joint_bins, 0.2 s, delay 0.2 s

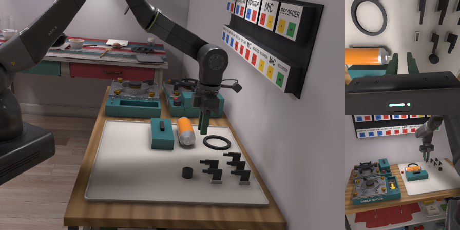R joints 53 54 63 0 64 1, 379 -535 105, 0 0 -100, -82 -58 0, 20. Torso joints 439. Base. Camera -517 -817 532, 85 37 -39, 43 -90 10

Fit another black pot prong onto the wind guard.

137 135 119 126 130 126 46 128 128 128 128
